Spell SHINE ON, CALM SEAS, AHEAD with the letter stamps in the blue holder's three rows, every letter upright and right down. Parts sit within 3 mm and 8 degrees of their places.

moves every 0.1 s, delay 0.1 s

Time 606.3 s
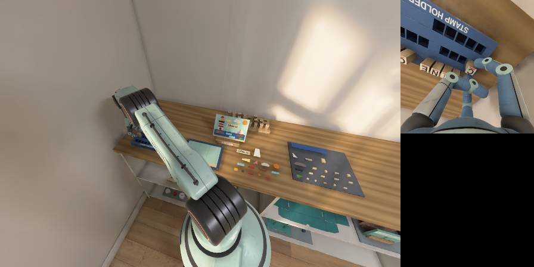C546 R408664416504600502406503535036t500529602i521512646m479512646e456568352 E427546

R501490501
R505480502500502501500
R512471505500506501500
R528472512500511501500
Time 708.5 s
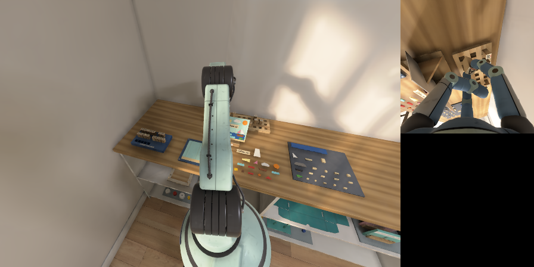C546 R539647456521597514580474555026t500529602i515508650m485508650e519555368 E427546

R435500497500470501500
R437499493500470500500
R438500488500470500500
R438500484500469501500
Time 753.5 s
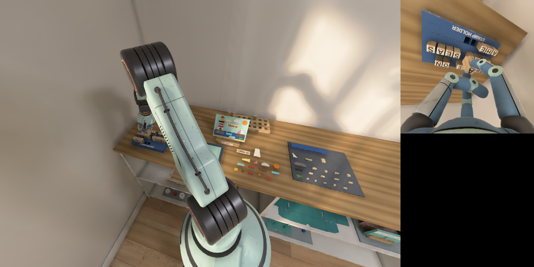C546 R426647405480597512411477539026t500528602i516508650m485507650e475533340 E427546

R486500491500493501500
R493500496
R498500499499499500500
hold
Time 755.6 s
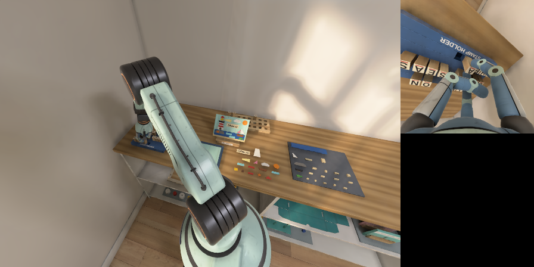C546 R421662402477597504406477526026t500528602i516508650m485507650e469543345 E427546

R500506500
R500504500
hold
hold
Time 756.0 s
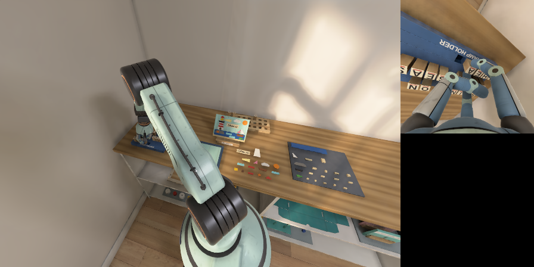C546 R421665402477597505406477526026t500529602i516508650m485507650e468544346 E427546

R500500500
hold
Ri504503500m494504500
Ri507504500m492505500
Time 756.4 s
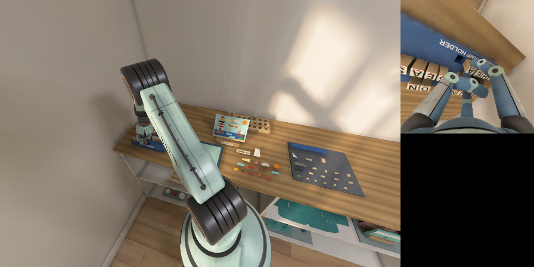C546 R421665402477597505406477526026t500528602i516508650m485507650e468544346 E427546

Ri509505500m493504499
Ri505503499m495503499
Ri500500499
Ri497499499
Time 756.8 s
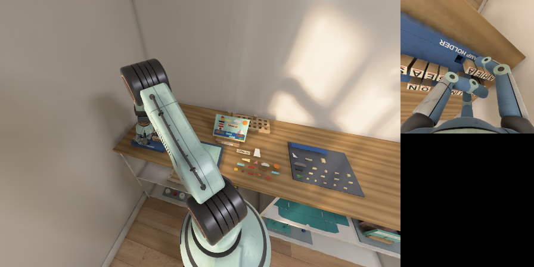C546 R421665402477597505406477526036t500529602i523512650m479511649e468544346 E427546

Rm499500501
Ri498499500m500499502
Rm501498502
Rm502497502
Rm502497501
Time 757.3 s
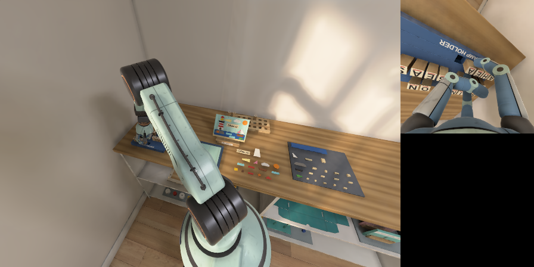C546 R421665402477597505406477526034t500528602i520511649m479511650e468544346 E427546

Rm502497499
Rm500500498
Ri500500499m497503498
Ri501501498m496504498
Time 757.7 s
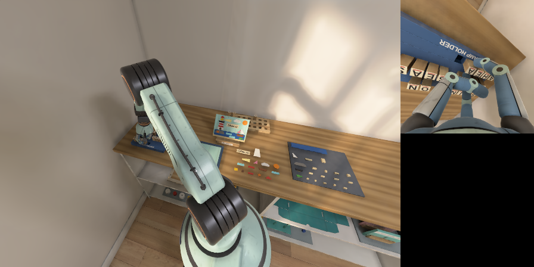C546 R421665402477597505406477526031t500528602i520511649m482508650e468544346 E427546

Rm498503498
hold
Rm499501499
hold
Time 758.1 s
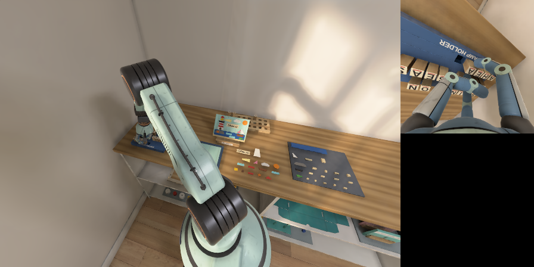C546 R421665402477597505406477526035t500529602i521512647m479512647e468544346 E427546

R500499500
R500497500
R500496500
R500495500
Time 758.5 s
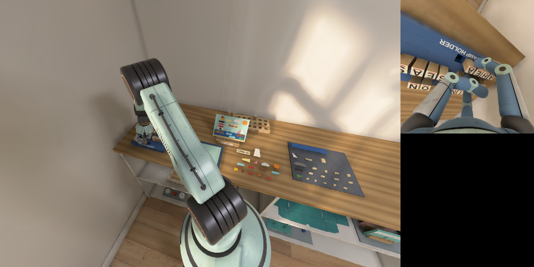C546 R421664402477597505406477526035t500528602i521512647m479512647e468544346 E427546

R500492500i500501499
R503481502500503500500
R509471505500507500500
R523471513500515500500
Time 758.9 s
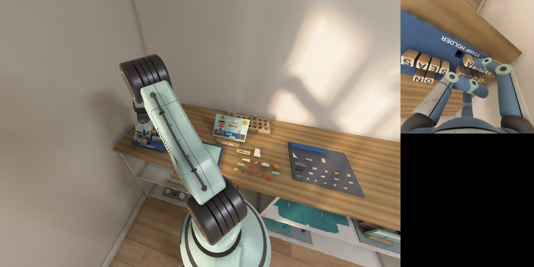C546 R422658403477597505407477529036t500529602i521512647m479512647e470541344 E427546

R537478522500522500500
R548488529500529500500
R553496533500533500500
R555499533500536500500
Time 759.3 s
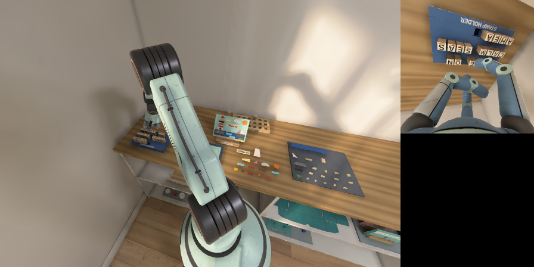C546 R442650415481597514428477566036t500528602i521513646m479512647e481534345 E427546

R555500533501537500500
R556500533501538499500
R556500534501539499500
R555500534501540499500
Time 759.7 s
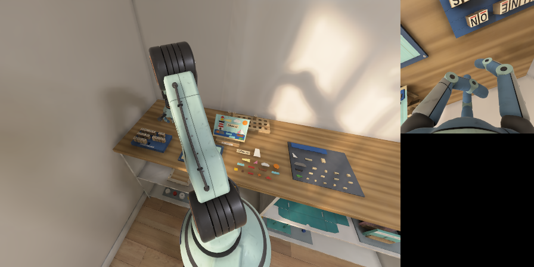C546 R464649428491597522468476592036t500528602i521513646m479512647e487535348 E427546

R556500534501541499500
R555501533501540499500
R556501533501540499500
R558500532501540499500
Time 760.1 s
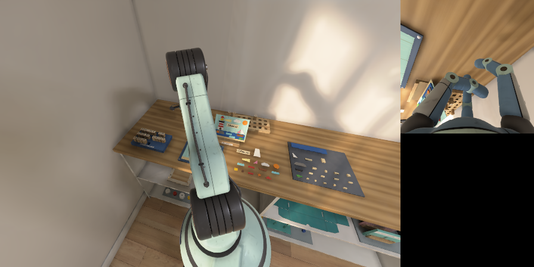C546 R489649443506597523527476593036t500528602i521513646m479512647e495540356 E427546

R558500529501539499500
R560500526501539499500
R562501522501538499500
R563501515500536499500
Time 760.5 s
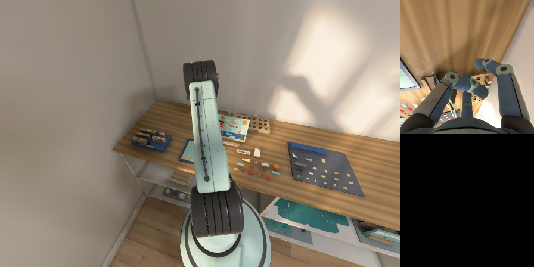C546 R515649454518597516574475563036t500528602i521513646m479512647e504550365 E427546

R564500507500534499500
R563500497501533499500
R560500489501530499500
R551499487500524499500
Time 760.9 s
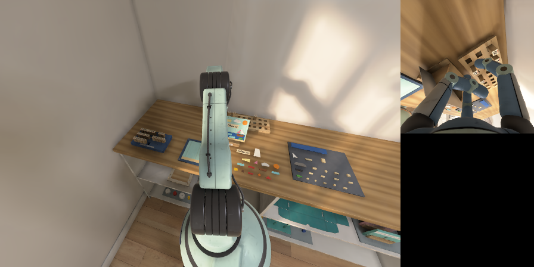C546 R546649455525597504596475513036t500529602i521513646m479512647e520562371 E427546

R541500488500519499500
R528501492500513499500
R517500495500507499500
R508500497500503500500
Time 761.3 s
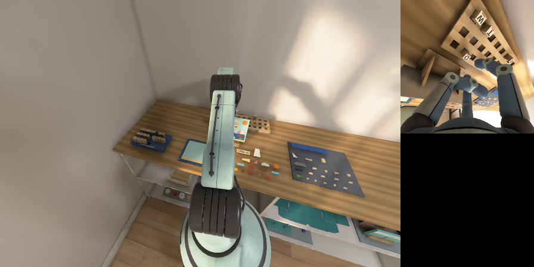C546 R559650451526597498596474493036t500528602i521513646m479512647e527563371 E427546

hold
R500500500
hold
hold
R500504500
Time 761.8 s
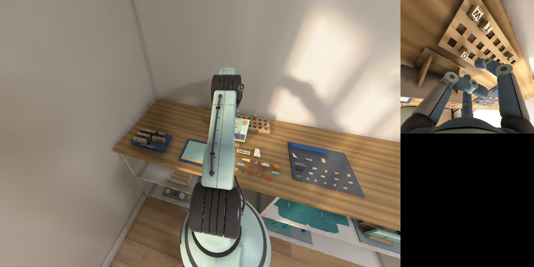C546 R560650450526597498596474492036t500528602i521513646m479512647e527563371 E427546

R500510500
R500519499
R500525499
R500526500
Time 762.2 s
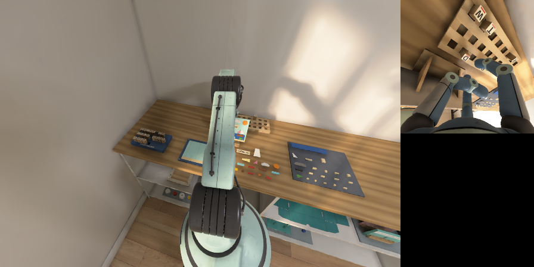C546 R560655450526597498596474492036t500528602i521513646m479512647e528567372 E427546

R500524500
R500518500
R499513500
R499507500500500500500
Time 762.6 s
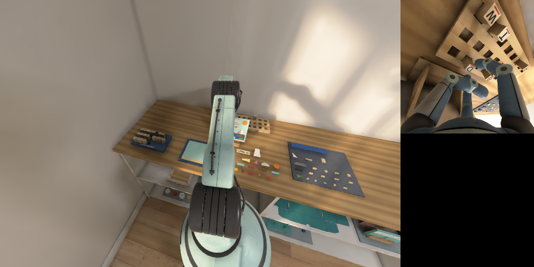C546 R560665450526597498596474492036t500528602i521513646m479512647e528571373 E427546

R500502500
hold
hold
Ri497498501m504498500
Rm504498501
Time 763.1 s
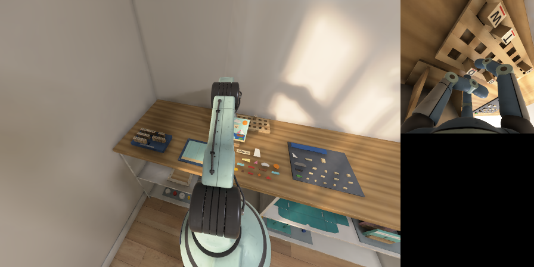C546 R560666450526597498596474492036t500529602i521513647m479512647e528572373 E427546

Ri497498501
Ri497498501m504498501
Ri497498501
Ri497498500m504498500
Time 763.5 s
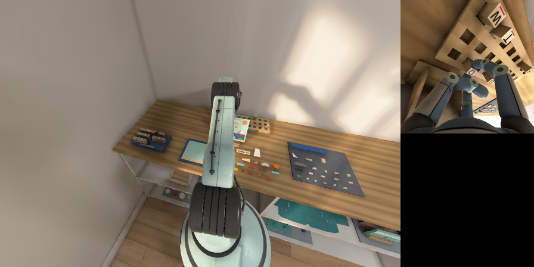C546 R560666450526597498596474492029t500528602i517510648m483510648e528571373 E427546

Ri497498500m504498500
Ri496498500
Rm504498500
Rm504498500
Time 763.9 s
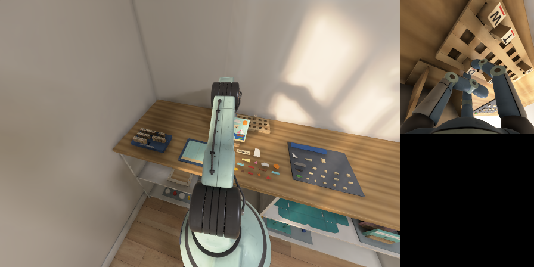C546 R560666450526597498596474492027t500528602i516509649m485509649e528571373 E427546

hold
Rm505498499
R500500500
R500495500
R500488500
R500476500
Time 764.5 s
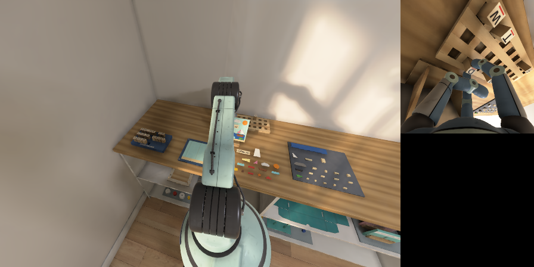C546 R560665450526597498596474492026t500529602i517508650m486507650e528571373 E427546

R496467501500497500500
R481466505499489500500
R464471511499480500500
R449482515500473500500
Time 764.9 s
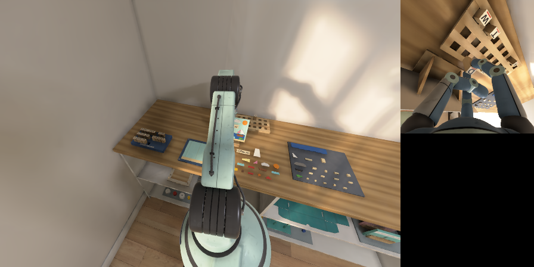C546 R556652451526597500597474500026t500528602i517508650m486507650e525563371 E427546

R441491515500468500500
R437497507499465500500
R435500498499463500500
R436500488500462500500
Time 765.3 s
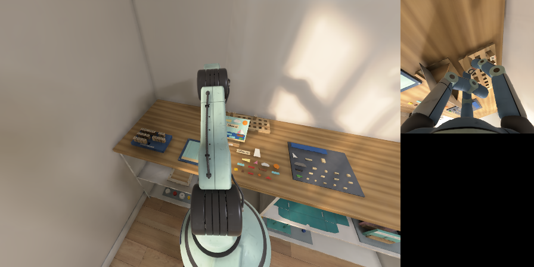C546 R532647456524597511586474543026t500528602i517508650m486507650e513557369 E427546

R438500481500461501500
R440499475500460501500
R442499471499459500500
R444500468499458500500
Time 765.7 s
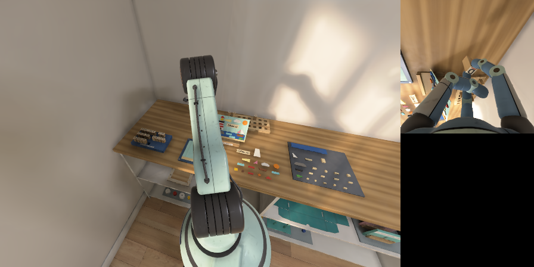C546 R501647448512596523541474587026t500528602i517508650m486507650e499542358 E427546

R444500466499457500500
R446500465499458500500
R447500465499459501500
R446500465499458501500
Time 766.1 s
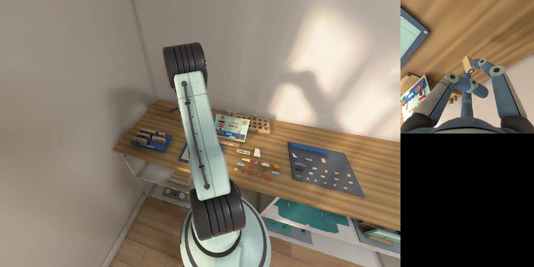C546 R476647433497597526480474595026t500528602i517508650m486507650e492533349 E427546

R447500465499459500500
R446500464499459500500
R446500465499461500500
R446500466499463500500
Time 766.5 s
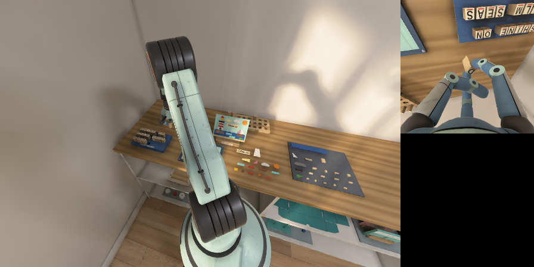C546 R456647419485597520434475571026t500528602i517508650m486507650e486531344 E427546

R448501467499466501500
R456500473499472501500
R465500478500479500500
R477500485500486500500
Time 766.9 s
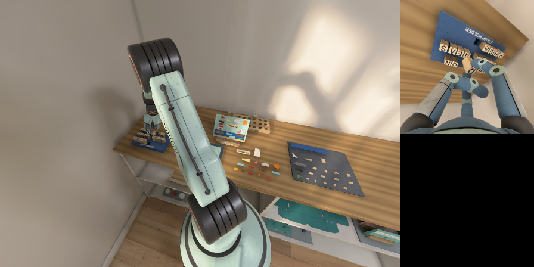C546 R432647404477597509407475527026t500528602i517508650m486507650e477531339 E427546

R486500490499492501500
R493500496499497501500
hold
hold
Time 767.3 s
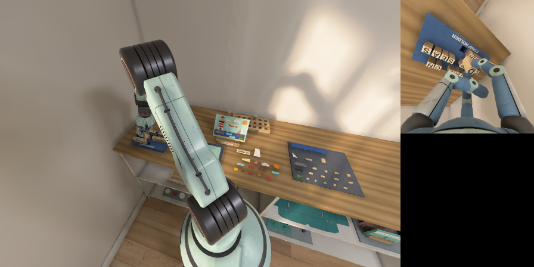C546 R426647400476597506405475517026t500529602i517508650m486507650e475532339 E427546

hold
R501504502
R501509503499499500500
R500516503498499501500
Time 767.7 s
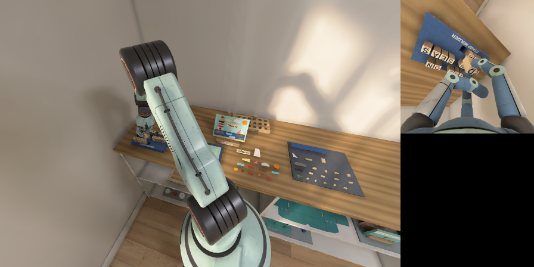C546 R426649400475597506405475517026t500528602i517508650m486507650e475533340 E427546

R500522501498499501500
R500523500
R500521500
R500515500
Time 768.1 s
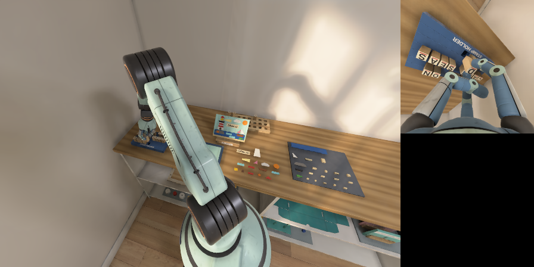C546 R426656401475597503405474517026t500528602i517508650m486507650e473537343 E427546

R500511500
hold
hold
hold
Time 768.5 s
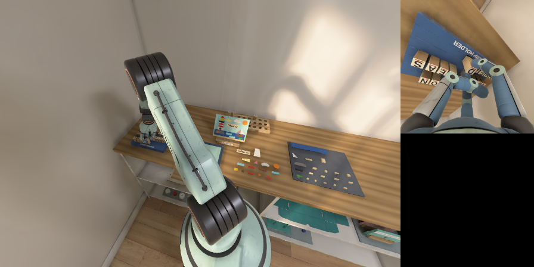C546 R426661401475597503405474516026t500528602i517508650m486507650e472540345 E427546

R500502500
R499505500
R499507500
R500507500500500499500
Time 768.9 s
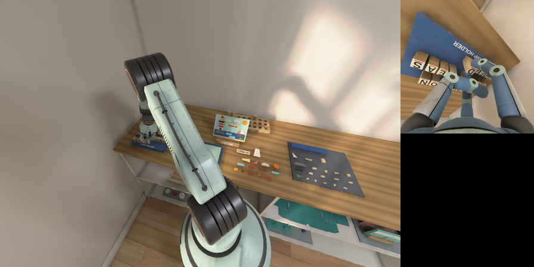C546 R426663401475597503405474517026t500528602i517508650m486507650e472541346 E427546

R500506500
R500504500
R500502500
hold
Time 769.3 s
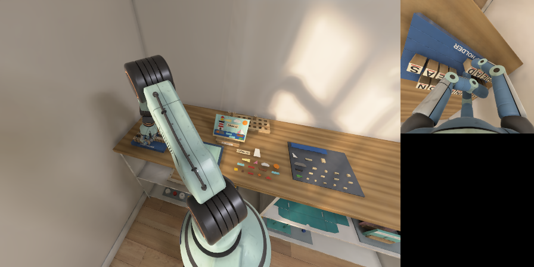C546 R426665401475597503405475516026t500528602i517508650m486507650e471542347 E427546

hold
Ri504503500m494504500
Ri507504500m492505500
Ri509505500m493504499
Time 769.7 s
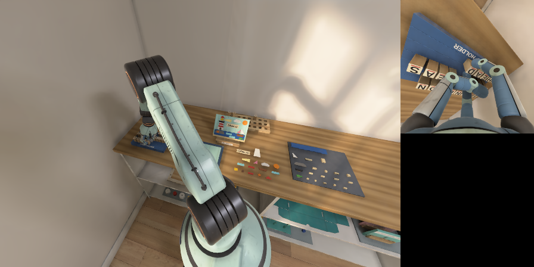C546 R426665401475597503405475517027t500528603i517509650m485508650e471542347 E427546

Ri504503499m495503499
Ri500500499m499501499
Ri497499499
Rm502500500
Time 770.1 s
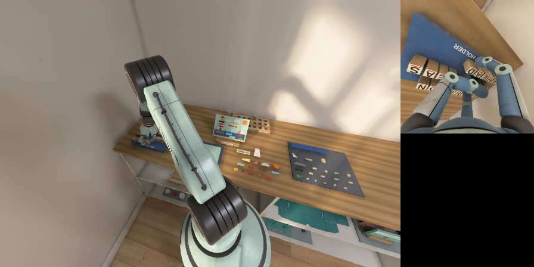C546 R426665401475597503405475517037t500529602i523513649m479511649e471542347 E427546

Rm501500500
hold
Ri500500499m499500499
hold
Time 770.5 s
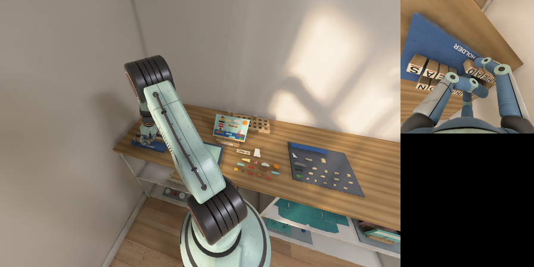C546 R426665401475597503405475517035t500528602i521512648m480512648e471542347 E427546

Rm499501499
Ri500501499m499501499
hold
hold
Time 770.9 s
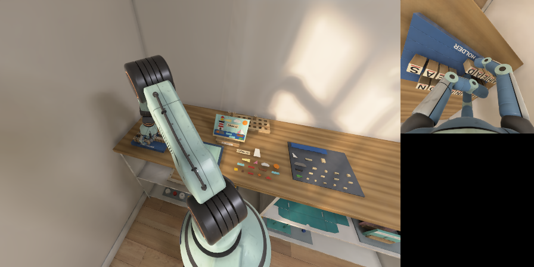C546 R426665401475597503405475517035t500528602i521512647m479512647e471542347 E427546

hold
R500499500
R500497500
R500496500
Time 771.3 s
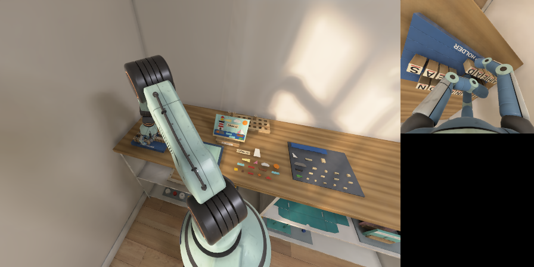C546 R426665401475597503405475517036t500528602i521512647m479512647e471542347 E427546

R500496500
R500494500
R500485500499501499500
R499473500499502497500
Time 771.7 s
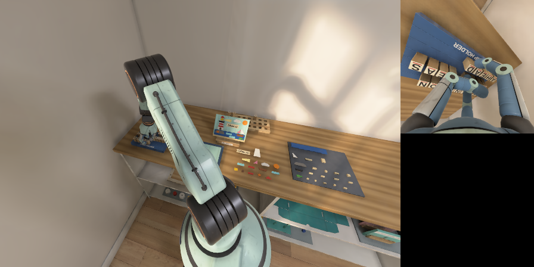C546 R426663401475597503405475516036t500528602i521512647m479512647e472541346 E427546

R498463501499505492500
R498459502498507487500
R497462506497507486500
R496468509497507488500
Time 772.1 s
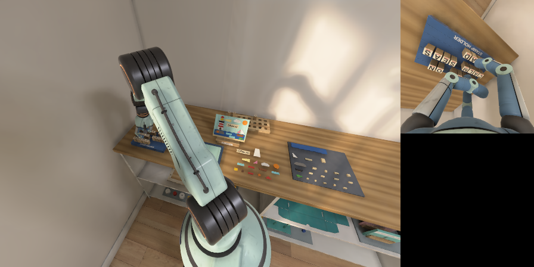C546 R426648401486599503404486523036t500528602i521513647m479512647e472536341 E427546

R496478508498505492500
R498487505499502496500
R499494502500501498500
hold
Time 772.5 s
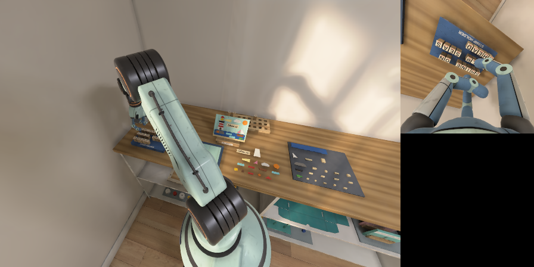C546 R425638404499600500405499530036t500528602i521513647m479512647e470537340 E427546

hold
hold
Rt500476531i502501500m498501500
Rt500441543i513507500m488507500
